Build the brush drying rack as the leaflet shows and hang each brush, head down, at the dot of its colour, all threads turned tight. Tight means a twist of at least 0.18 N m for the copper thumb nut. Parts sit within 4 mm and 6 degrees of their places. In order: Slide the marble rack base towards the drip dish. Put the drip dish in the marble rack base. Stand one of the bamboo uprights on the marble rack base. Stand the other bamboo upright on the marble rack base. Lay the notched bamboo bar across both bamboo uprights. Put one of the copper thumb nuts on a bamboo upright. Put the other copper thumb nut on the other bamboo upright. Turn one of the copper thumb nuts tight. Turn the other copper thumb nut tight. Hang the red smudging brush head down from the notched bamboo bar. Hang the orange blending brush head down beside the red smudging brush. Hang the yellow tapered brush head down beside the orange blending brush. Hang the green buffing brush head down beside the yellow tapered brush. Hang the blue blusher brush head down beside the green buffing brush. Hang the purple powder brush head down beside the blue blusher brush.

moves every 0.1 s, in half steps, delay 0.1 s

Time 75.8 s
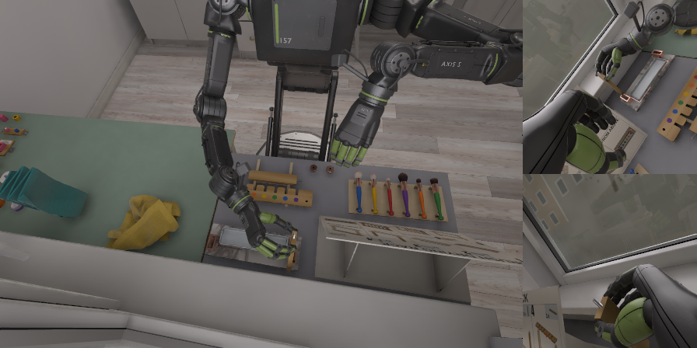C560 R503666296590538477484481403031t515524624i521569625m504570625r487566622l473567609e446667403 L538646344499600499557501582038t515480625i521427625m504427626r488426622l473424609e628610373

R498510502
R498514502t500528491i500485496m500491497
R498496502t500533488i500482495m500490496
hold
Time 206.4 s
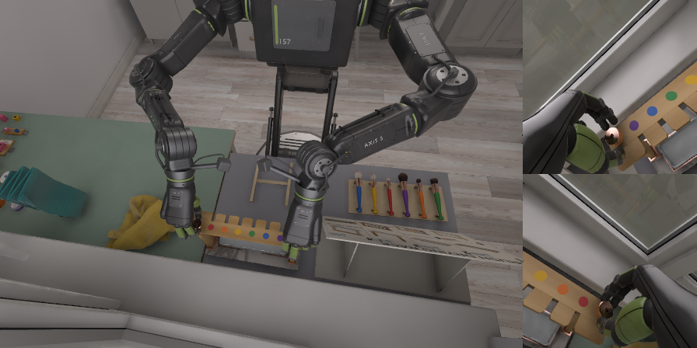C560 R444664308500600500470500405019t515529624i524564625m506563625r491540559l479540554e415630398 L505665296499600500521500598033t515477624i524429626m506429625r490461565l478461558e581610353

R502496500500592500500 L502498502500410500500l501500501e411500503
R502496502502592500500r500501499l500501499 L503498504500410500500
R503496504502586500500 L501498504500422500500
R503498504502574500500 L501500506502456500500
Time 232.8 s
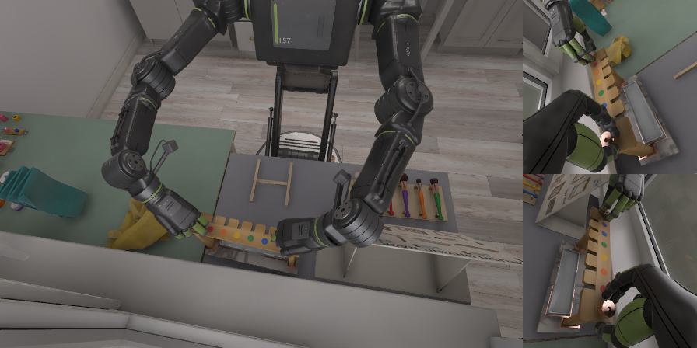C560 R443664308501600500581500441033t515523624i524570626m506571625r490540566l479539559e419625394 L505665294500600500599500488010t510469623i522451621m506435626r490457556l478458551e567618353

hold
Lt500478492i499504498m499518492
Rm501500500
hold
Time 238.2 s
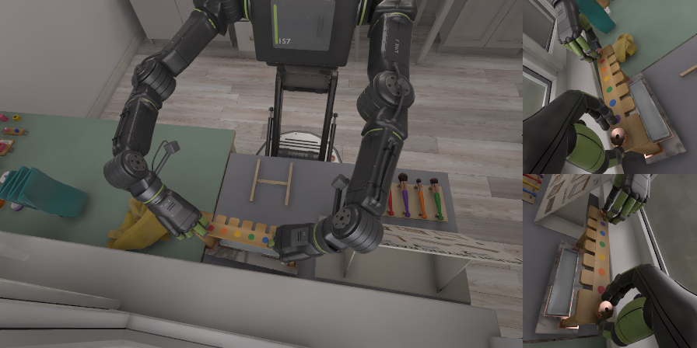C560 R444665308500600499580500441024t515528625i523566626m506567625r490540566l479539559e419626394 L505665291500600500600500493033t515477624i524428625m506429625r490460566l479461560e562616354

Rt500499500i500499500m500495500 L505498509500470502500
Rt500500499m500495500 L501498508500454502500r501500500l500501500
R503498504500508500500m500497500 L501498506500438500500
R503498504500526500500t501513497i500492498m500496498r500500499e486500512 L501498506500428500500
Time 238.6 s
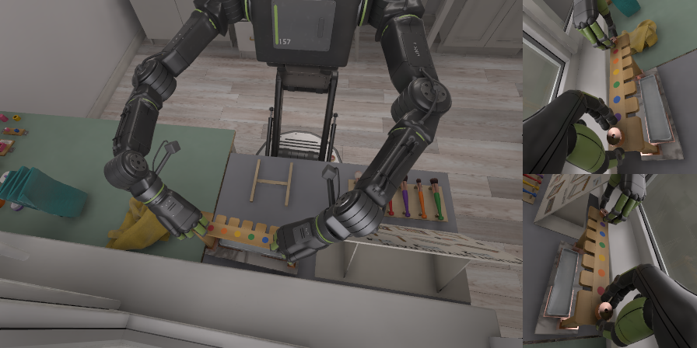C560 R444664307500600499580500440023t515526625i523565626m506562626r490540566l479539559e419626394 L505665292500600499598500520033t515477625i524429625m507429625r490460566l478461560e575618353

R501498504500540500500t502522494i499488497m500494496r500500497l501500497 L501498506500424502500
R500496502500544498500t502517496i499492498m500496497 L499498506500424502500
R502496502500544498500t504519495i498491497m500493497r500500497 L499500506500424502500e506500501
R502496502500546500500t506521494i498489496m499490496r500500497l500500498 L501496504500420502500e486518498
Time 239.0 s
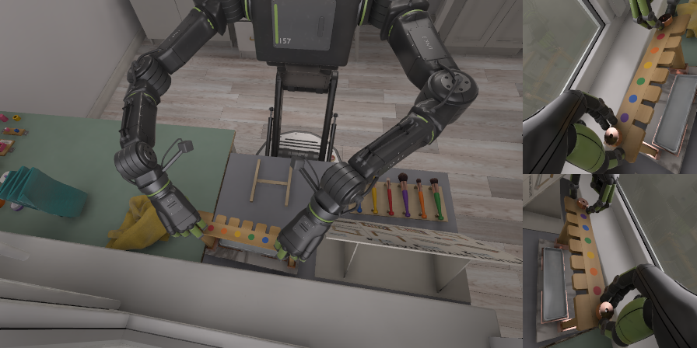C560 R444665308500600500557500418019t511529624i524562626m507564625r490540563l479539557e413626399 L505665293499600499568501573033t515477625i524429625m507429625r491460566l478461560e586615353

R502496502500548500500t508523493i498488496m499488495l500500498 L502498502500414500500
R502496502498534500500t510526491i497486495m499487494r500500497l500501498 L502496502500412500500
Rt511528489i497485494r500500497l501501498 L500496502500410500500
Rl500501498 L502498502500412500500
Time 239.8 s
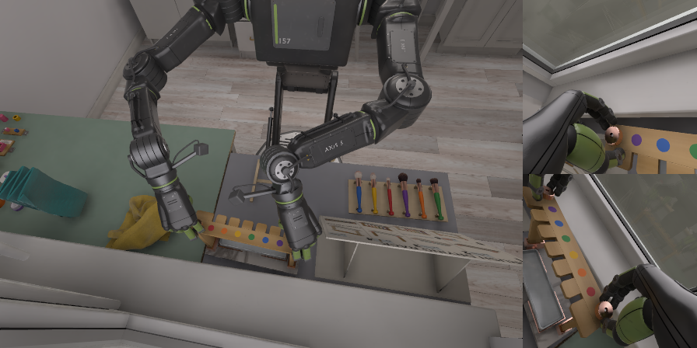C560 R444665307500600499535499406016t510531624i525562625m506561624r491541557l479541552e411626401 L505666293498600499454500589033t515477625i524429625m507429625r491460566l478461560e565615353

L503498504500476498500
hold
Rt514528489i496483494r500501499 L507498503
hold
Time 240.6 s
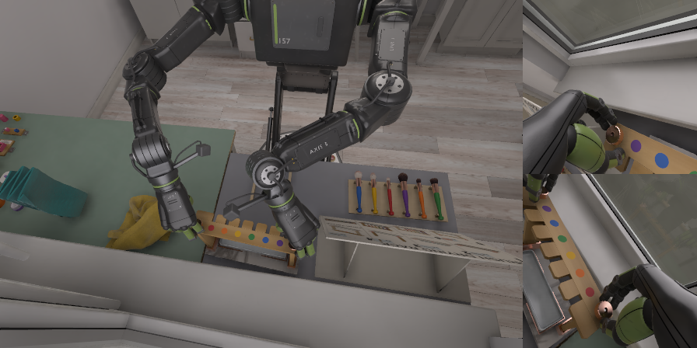C560 R444665307500600499527499404016t511530624i525562625m506561624r490543556l478542551e411626402 L505666293500600499438500579033t515477625i524429625m507429625r491460566l478461560e556614355

R506496501500552500500
R506498501500536500500t517529488m499490496
R508498501500516498500t517529488m500495498
Rm500498499
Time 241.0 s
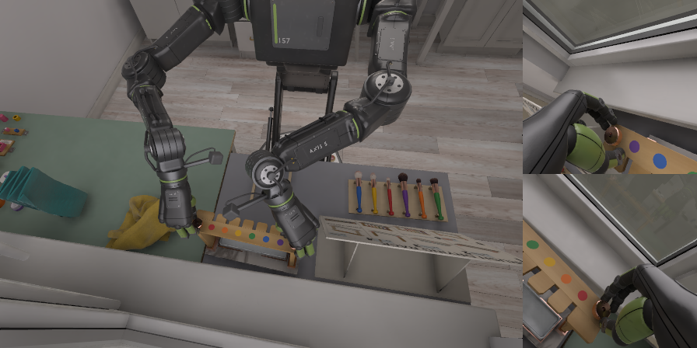C560 R443664308500600499496499400013t512531624i523563626m505555622r490543556l478542551e411625401 L505666293500600499439500579033t515477625i524429625m507429625r491460566l478461560e556614355

hold
Rt513524491i498483494m500499500 Lt500501500i500499500m500499500
R512494500t506510498i499493498m500499500 L504496501
R512488500t500499500i500501500m500501500 L504492501m500499500
R512478500500500500500t500497500i499503500m500502500 L502484502500500502500i500499500
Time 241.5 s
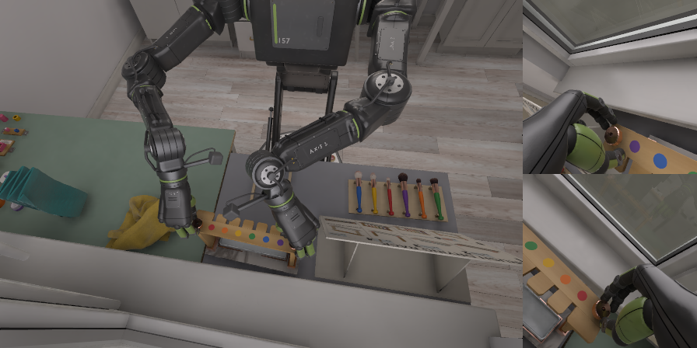C560 R443664308500600500496500400014t511530624i524563626m506556623r490543556l478542551e411625401 L505665293500600499438500579035t515478625i524428625m507428625r491460566l478461560e556614355

R510470502t501496500i499505500m500504500 L503478504
R507470503t503492500i500509500m500512501r500499504l500498502 L505476503
R500480502t503493501i501507500m500513502r500499503l500499502 L503476504
R498488502t503495500i501504499r500498507l501498505 L500480502
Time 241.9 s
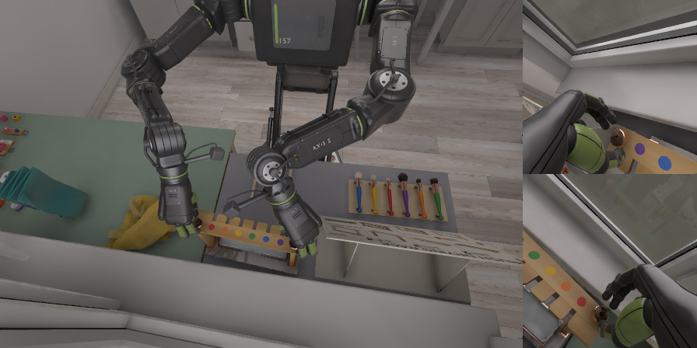C560 R445659308500600500496500400032t513522624i523572626m506567624r490542558l478541553e412623400 L506661293499600499438500579035t515478625i524428625m507428625r491460566l478461560e556612355

Rt502499500m501504501r500499504l500500504 L500486502
Rm501502501l500499502
Rr500500502l500500502
Rr500500502
Ri500499500
Rr500500502l500500502
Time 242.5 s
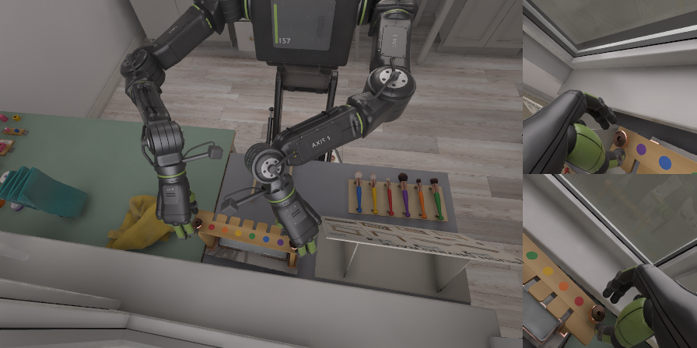C560 R444659308500600500496500400036t515521624i524573625m507572625r490541564l478540557e412623400 L505659293499600500438500579035t515478625i524428625m507428625r491460566l478461560e556611355

R502500502 L504500501
R502502502 L504504501
R505508503500500502500r500500501l501499501 L506510501
R505512503 L509516503500500498500
R505514503 L507518503
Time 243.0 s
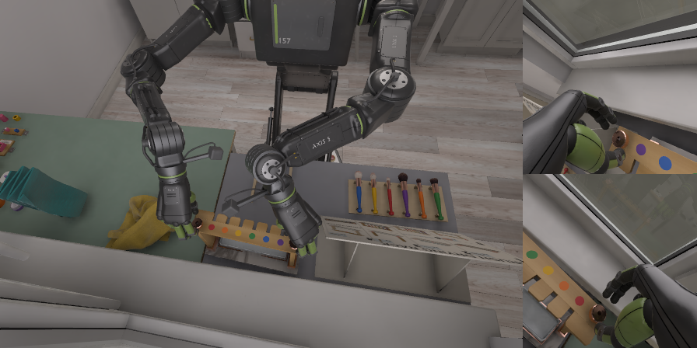C560 R444660308500600500496500400036t515521624i524572625m507572625r490541565l478539559e412623400 L505661293499600500438500579035t515478625i524428625m507428625r491460566l478461560e556612355

R503516504e502502498 L502518502
R503512504 L502514502
R502506502 L502508502
hold
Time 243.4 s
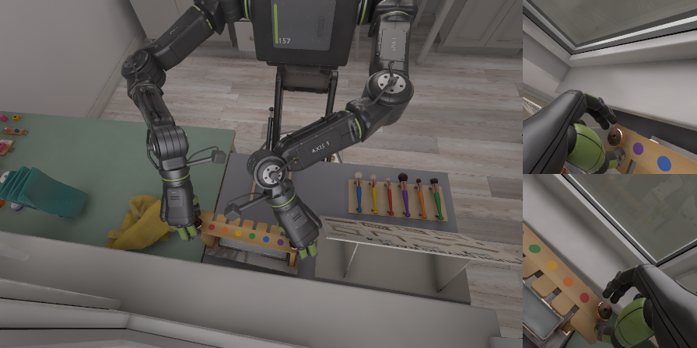C560 R444663308499600500496500400036t515521624i524572625m507572625r490541566l479539560e411624401 L506665293500600499438500579035t515478625i524428625m507428625r491460566l478461560e556614355

L503500504
R502498502
hold
hold
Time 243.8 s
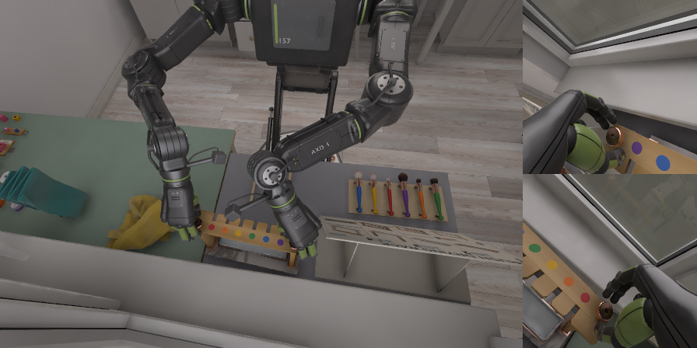C560 R444664308499600500496500400036t515521624i524572625m507572625r490541566l479539560e411624401 L506666293500600499438500579035t515478625i524428625m507428625r491460566l478461560e556615355

hold
hold
L504496499
hold
L502498502
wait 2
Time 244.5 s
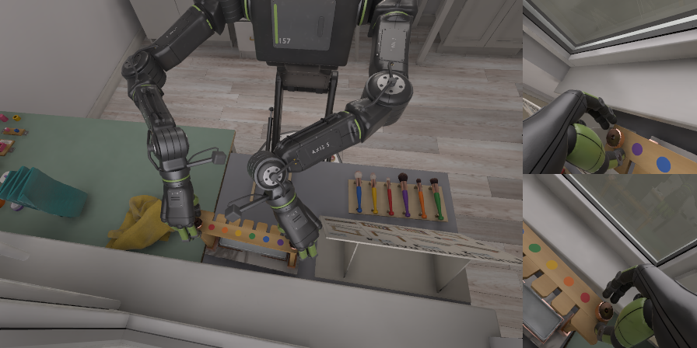C560 R444664308500600500496500400036t515521624i524572625m507572625r490541566l479539560e411625401 L506665293500600499438500579035t515478625i524428625m507428625r491460566l478461560e556614355

R502496502t500501500i500501500m500499500 L500498502t500494500i500505500m500505500
R502494502500498500500t501506499i500498500m500497499r500500499l500500499 L500500502500500502500
R502494502500484500500t501502500i500500501m500499499r500499500 L501500504t500494500m500505500
R500496502500468500500t501507499i500497500m500497499r500500498l500501498 Lt500495500i500505500m500505500
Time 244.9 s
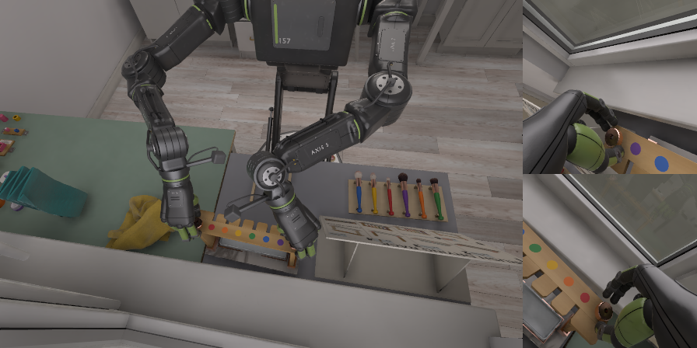C560 R444663308500600500501500400031t515525624i524571625m507570625r490540566l479539559e411624401 L505666293499600500439500579026t515473625i524432625m507433625r491460566l478461560e556615355

R498498502500454500500t500500501i500499500m500499500r500500501l500500501 Lt500501500m500505500
R498498502500442500500t500498501m500501501l500500501 L504498501500502500500i500505500m500505500
R498498500500430500500i500501500 L502498502500516500500t500497500i500501500m500501500
R500498500500424500500 L503498504500534500500t501485496i499504499m500504498r500500499l500499499
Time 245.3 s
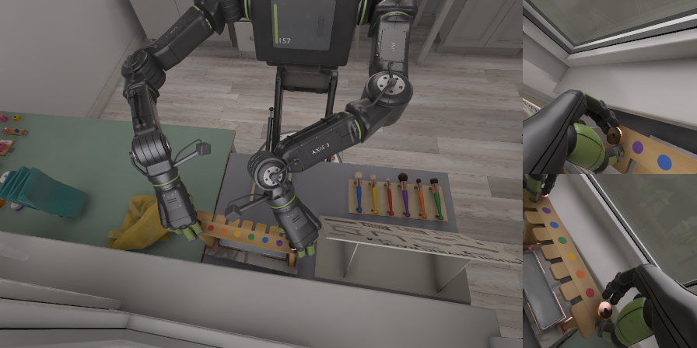C560 R444664308500600500536500407031t515525624i524570625m507570625r490540566l479539560e411625401 L506666293499600500440500580023t515474625i524436626m507437626r491460566l478461560e556615355

R502498502500422502500 L503498504500554500500t502476492i498510496m499509495r500500497l501500497e555496488
R502498502498426502500 L502498502500570502500t503472489i498515494m499513493l501499497
R502498502498452500500 L502498502500574502500t501474490i498517494m499513494r499500497
L503498504500572502500r499500497l501500497
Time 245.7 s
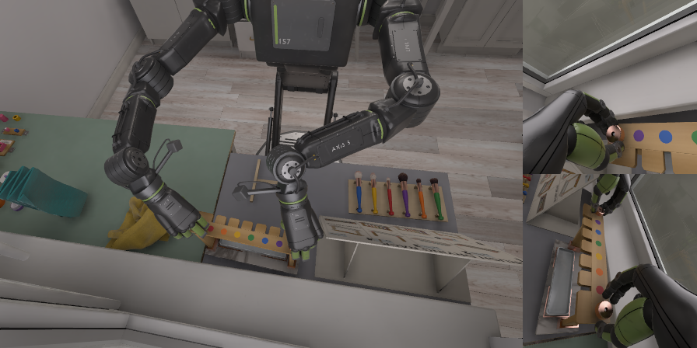C560 R444664308500600500579500439033t515524625i524571625m507571625r490540566l479539560e417625395 L506666293499600500479500598017t519469624i524434625m506439624r491460563l479461557e568614353

L501498504500570500500t495475490m500510496l500500498e557500501
L499496504500570500500t492475490m501508497r500500497l500500498
L497496505500568502500i498518494m501506498r500499497l500500498
L495500505500558502500
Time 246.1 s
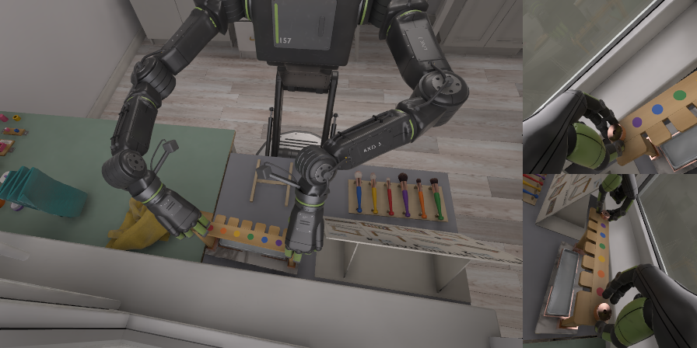C560 R444664308500600500581500442033t515524625i524571625m507571625r490540566l479539560e419624394 L507665292500600500536500593010t511465623i523434625m506446622r490460559l479460554e584615353

L491500507500536502500t504478492i498521494r500499497l500499498
L491500507t510482493i498512496m500504498l500499498
Li499506499m499508497r500499498
Lt507487495i499503499r500499499l500499499
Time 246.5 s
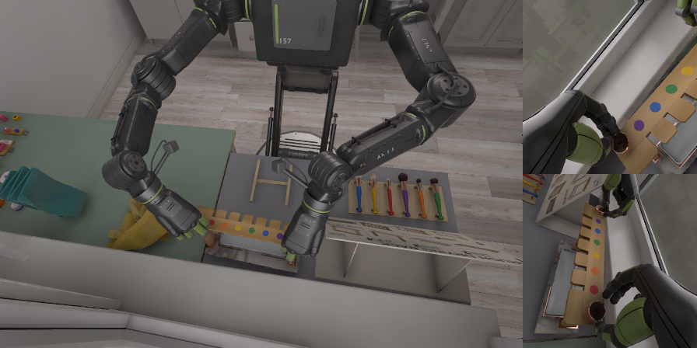C560 R444664308500600500581500441033t515523625i524571625m507571625r490540566l479539560e419624394 L506665292499600499550501586000t511452619i522448622m506444623r490459557l478459552e585616353

Li500504499m499510496
Lt504508505i502491503m501501502r500502510l501502508
Lt504507505
Lt504505505m500503501
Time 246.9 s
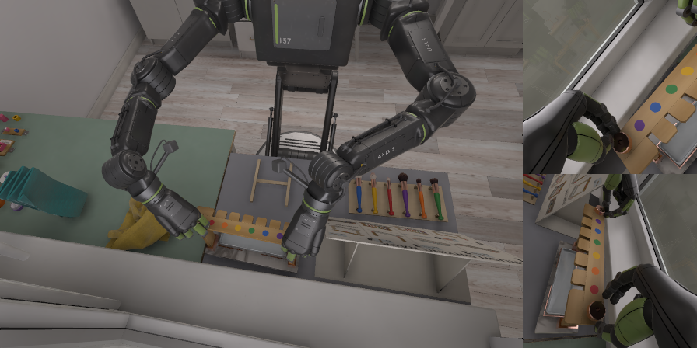C560 R444664308500600500581500441033t515523625i524571625m507571625r490540566l479539560e419624394 L506665292498600499551501586000t511454622i524442624m507443626r490460564l479461557e585616353

L499504504i500497501m500506500
L498506502t504503501m500505499
Lt505493497i499506499m499508496r500499498l500499499
Lt506482492i498512497m499513493r500500497l500500497
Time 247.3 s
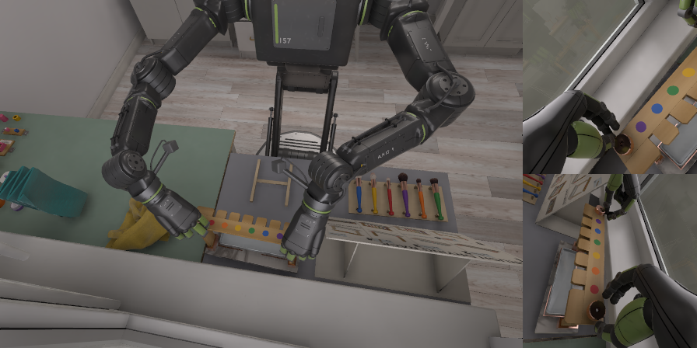C560 R444664308500600500581500441033t515523625i524571625m507571625r490540566l479539560e419624394 L506665291498600499551501586000t512454623i523440625m507445626r490460566l479461559e585616353

L500498502500500500500t507476488i498514495m498515491r500500497l501500497
Lt506478489r500500497l501500497
L499496504t506481490i499507497m499514492r500500497l501499497
Lr500500497
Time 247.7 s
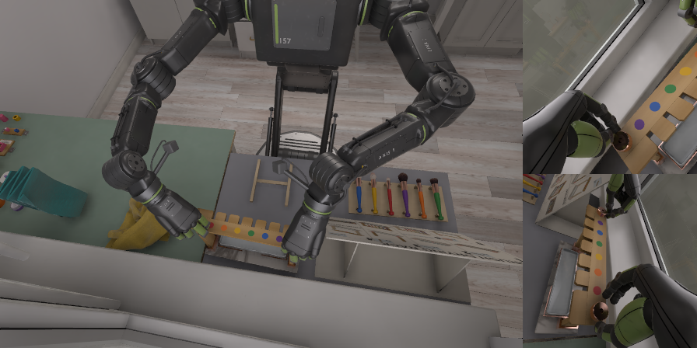C560 R444664307500600500581500441033t515523625i524571625m507571625r490540566l479539560e419624394 L506665291498600499551502586000t514445619i524445624m502452622r490460562l479461556e585616353

Lm502505497r500500497l500500498
Lr500500497l500500498
Ll500500498
L502500502r500499498l500499498
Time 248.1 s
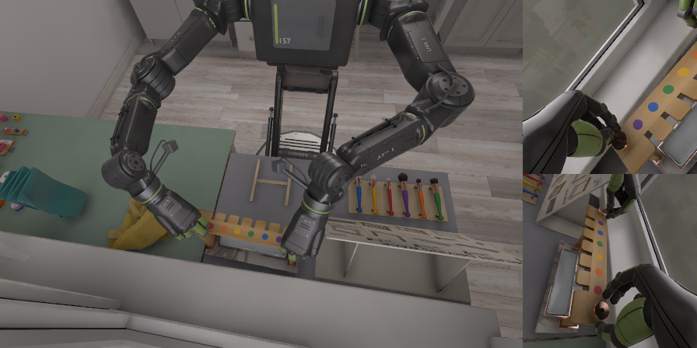C560 R444664308500600500581500441033t515523625i524571625m507571625r490540566l479539560e419624394 L505665291498600499551502586000t515443618i524444624m504453621r490460558l479460553e585616353

L502500500i497510496m501506497
L502498498l500499499
L501498496r499499499l500499499
L501498494t501491495i497509496m500503498
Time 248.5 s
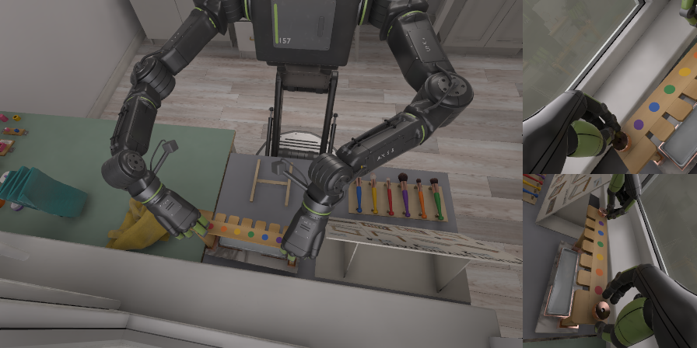C560 R444664308500600500581500441033t515523625i524571625m507571625r490540566l479539560e419624394 L505665290499600499551501586000t517444619i524443625m505457620r490459557l479459551e584616353

L501498494t501487493i497511495m500502499r500499499
L503498495r500498499
L503498495t502487493
L503498495i497511496
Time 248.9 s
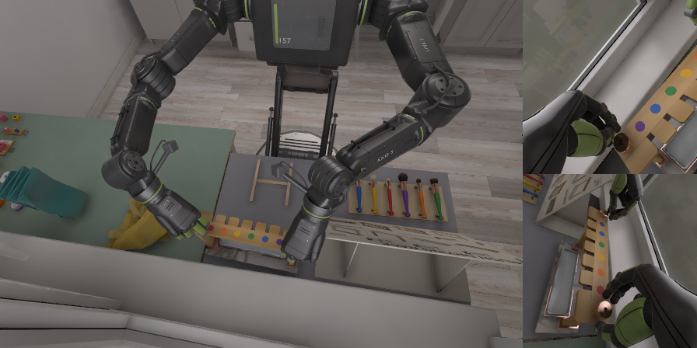C560 R444664308500600500581500441033t515523625i524571625m507571625r490540566l479539560e419624394 L505665289499600499551501586000t516444619i524444624m505457619r490457556l478458551e583616353

L501492496
L502484498t501492495i498508497m500500501r500499498l500499499
L502476500t499500499i499504499m500496503l500499498
L502472502t498509502i500499500m500493505r500499498
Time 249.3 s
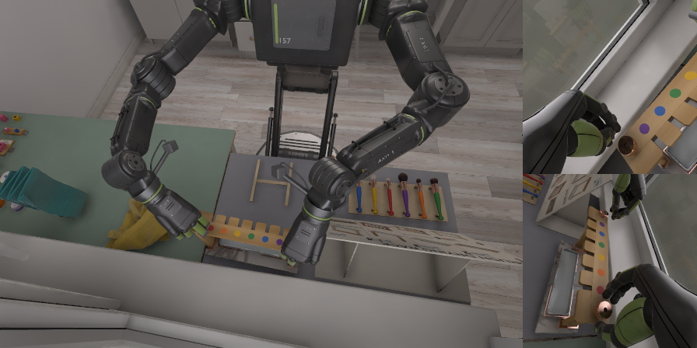C560 R444664308500600500581500441033t515523625i524571625m507571625r490540566l479539560e419624394 L506663288499600500551501586000t516444619i525443625m505457619r490456555l478458550e582616353

L501474504t498511503i500498501m500491506r500500501l500500501
L501480504i500498501r500501503l501501503
L502488502t497509503m499492505r500502504l501502504
Lr500502504l501502503
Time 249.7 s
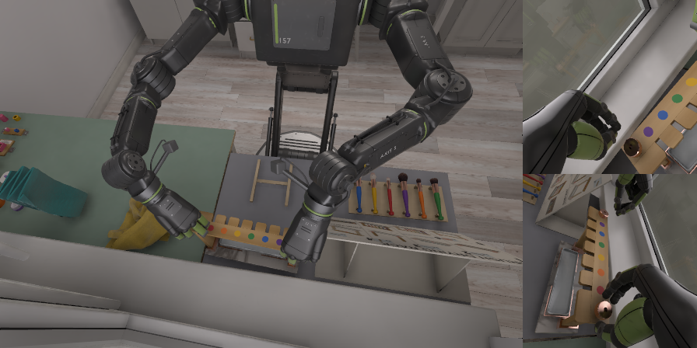C560 R444664308500600500581500441033t515523625i524571625m507571625r490540566l479539560e419624394 L505658288499600499551501586000t517450620i525440626m505453623r490457557l478459552e582613353

Ll500501503
Lt497510502m500498502r500501504l500501504
Ri500499500m500499500 Lt497511502i500503500m500496502r500501507l500501506
R503498504500504500500 L501498504500496500500t498524502i500489500m501479502
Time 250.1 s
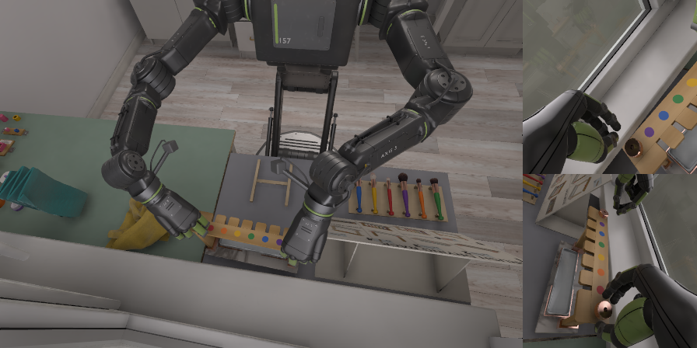C560 R444664308500600500581500441033t515523625i524571625m507571625r490540566l479539560e419624394 L506658288499600499551501586000t515459622i525441626m504449626r490459562l478461557e582613353

R503498504500508500500 L501498506500492500500t499520501i499487500r500501503
R503498504500514500500 L503498508500484500500t500514501m501485500r500500501
R504500501500522500500 L503500510498474500500m501495499
R502500502500528500500 L502500510498468500500i500499500
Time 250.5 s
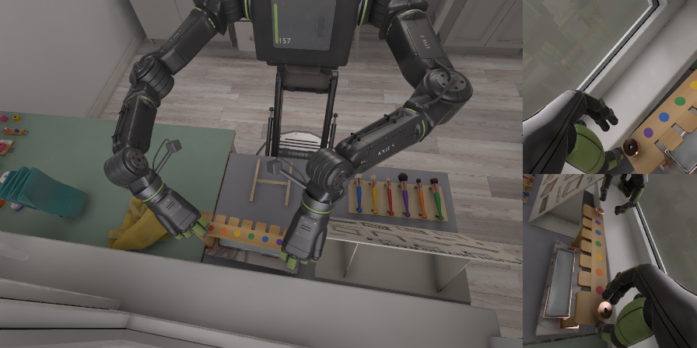C560 R444664308500600500576500435032t515523625i524570625m507570625r490540566l479539560e418625395 L506658288499600499542501591034t514478624i524429626m505430627r490460566l478461559e582613353

R503500504498532498500 L502500512500466500500t501500500e479490497
R505500503498534498500 L504500512500466500500t501499500i500501499
R505500503500534500500 L503498510500466500500
R502500502500532500500 L504502512502464500500
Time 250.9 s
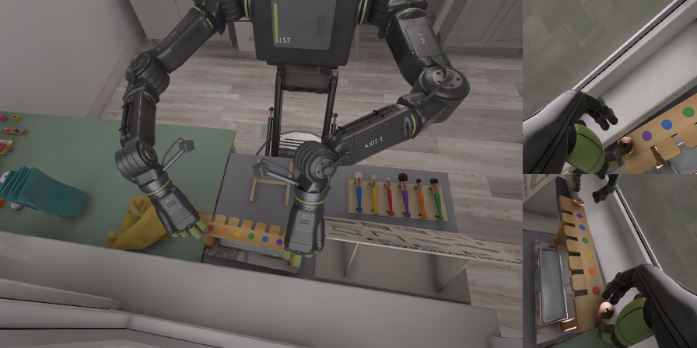C560 R444665308500600499558499418032t515523625i524570625m507570625r490540566l479539560e414626399 L506659290498600499518502598034t514478624i524429625m506429626r490460566l478461559e580611353

R504500501500528500500 L502500512500464500500
R504500501500522500500 L502500510500466498500
R502498502500516500500 L501502508500466498500
R501498504500508500500 L503504506500466500500
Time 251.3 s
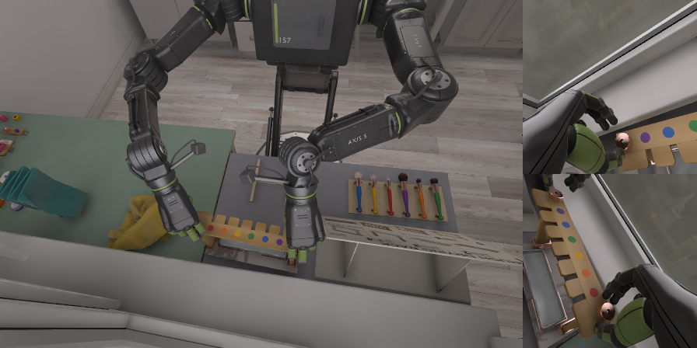C560 R444665308500600500541500409032t515523625i524570625m507570625r490540566l479539560e412626401 L506660292499600499492501600033t514478624i524430625m506429626r490460566l478461559e575611353

L503508506500466500500
L503508504500468500500
L503512504500474500500e468500503
L503514504500484500500
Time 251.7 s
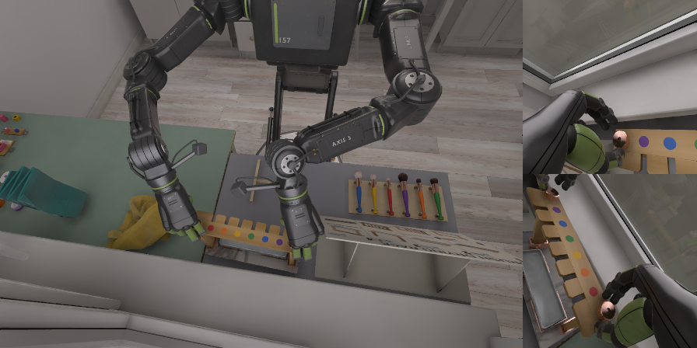C560 R444665308500600500539500408032t515523625i524570625m507570625r490540566l479539560e411626401 L506662293499600499466501594033t514478624i524430625m506429626r490460566l478461559e567612353

R504496501 L502516502500492500500
L504514501500496500500
L504510501
L502504502
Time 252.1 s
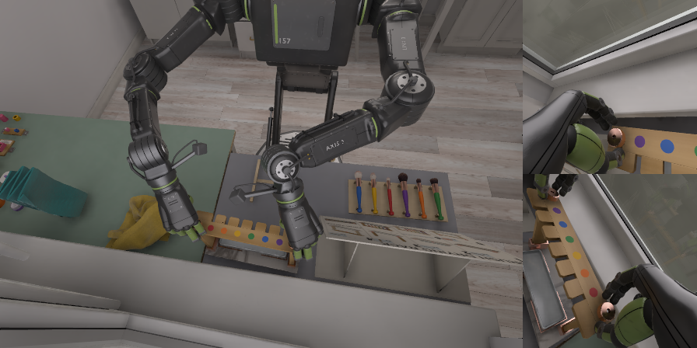C560 R444665308500600500539500408032t515523625i524570625m507570625r490540566l479539560e412626401 L506665293499600499462501592033t514478624i524430625m506429626r490460566l478461559e565613353

hold
hold
Rt500503500i500498500m500498500 Lt501499500i500501500m500504499
Rt500506500i500496500m500495500 Lt501496500i500504500m500506499
Ri500496500m500495500
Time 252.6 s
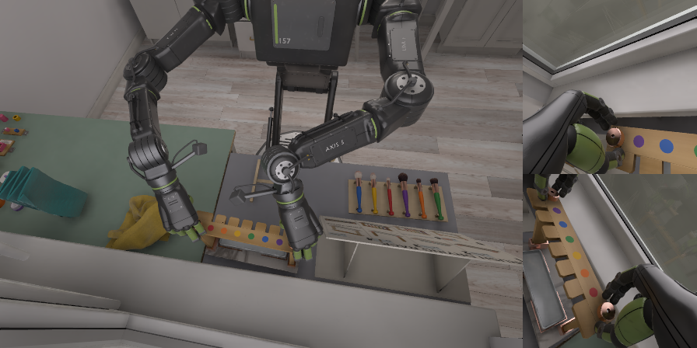C560 R444665308500600500539500408030t516525625i524569625m507569625r490540566l479539560e411626401 L506666293499600499462501592032t515477624i524430625m506431625r490460566l478461559e565614353

Rt499505500i500496500m500495500 Li500504500m500505500
Rt499500500i500496500m500495500 Lt500497500i500504500m500504500
Ri500496500m500500499 Li500504500m500504500
Ri500495500m500500499 Lt500502500i500504500m500505500
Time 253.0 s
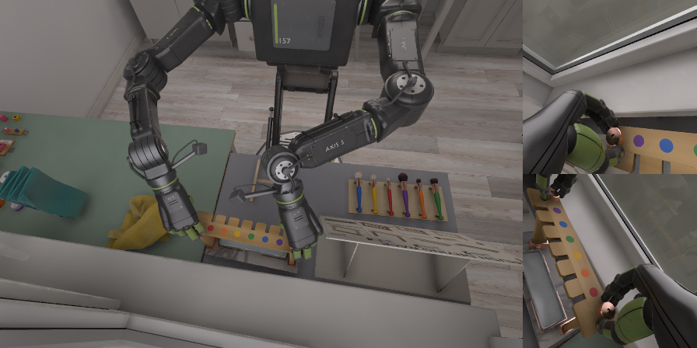C560 R444665308500600500539500408022t515528625i524565625m507565626r490540566l479539560e411626401 L506666293499600499462501592024t515474624i524435625m506437625r490460566l478461559e565614353

R502498502500502500500i500497500 Li500504500
Rt501511497i499497499m499494499r500500499l500500499 Lt500492498i499503499m500502498
Rt502522493i498493497m499489497r500500497l500500497 Lt502478494i498507497m500506496r500500497l501500498
Rt503531488i498488495m499486494l501500497 Lt503470490i498511496m500510495
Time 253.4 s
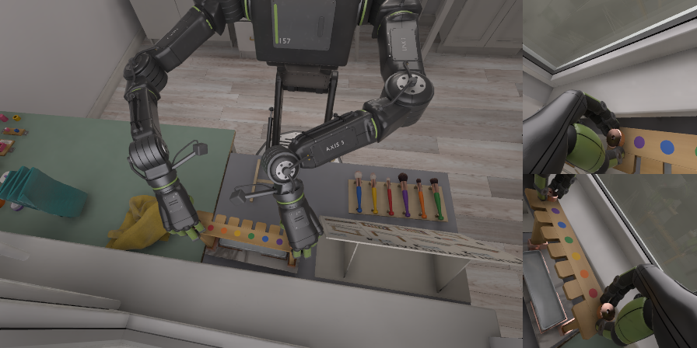C560 R445665308501600500538499408022t515527625i524562626m506564625r490540566l479539560e412626401 L506666293499600499462501592021t515475624i524438625m506440625r490460566l478461559e565614353

Rt502525491i498489496m500488495r500500497 Li498512496m500512495r500500497l501500497
Rt502523492r500500497l501501497 Li498514495m499513494r500500497
Rt502524491m500486494 Lt502473490l501500498
Rt502522493i499490497m499488495r500500497 Lm499514494r500500497l500500498
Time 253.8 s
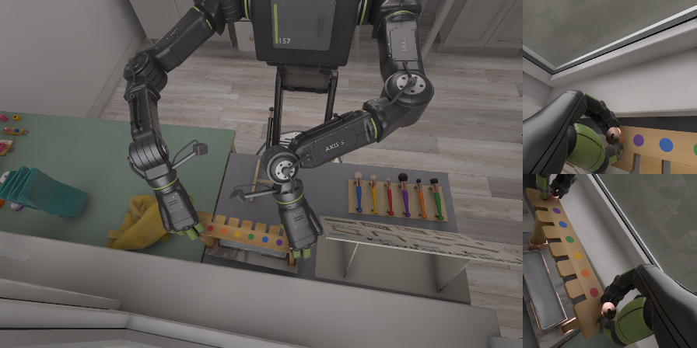C560 R445665308501600500538499408018t515530624i523562625m507564625r490540562l479540555e411626401 L506666293499600499462501592018t515471624i524437625m506439625r490460562l479461556e565614353

Rr500500497l500500498 L504498501500514500500t503472489i497514495r500500497l500500498
Rl500500498 L504498501500532500500t503471489i497515495l500500498
Ri498491497m500487495r500501497l500500498 L504498501500544500500r500499497l500499498
L502498502500546500500l500499498
